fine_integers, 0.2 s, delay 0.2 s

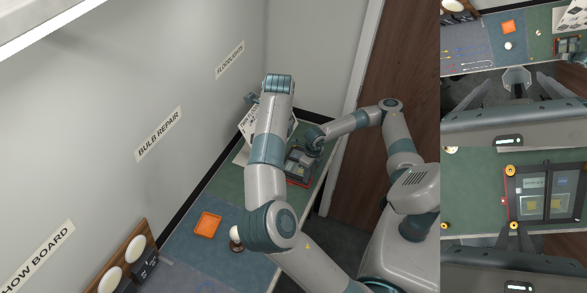R 436 -406 54, 0 0 -100, -21 -98 0, 21. L 460 -7 547, 0 0 -100, 0 -100 0, 128. Base. Camera 208 673 1329, 38 -60 -71, -87 -49 -6
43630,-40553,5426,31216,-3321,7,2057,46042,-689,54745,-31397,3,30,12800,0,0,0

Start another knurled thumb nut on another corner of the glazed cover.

44034,-40200,5399,24979,-19018,12,1265,46043,-700,54738,-31401,3,14,12800,-1,-6,4
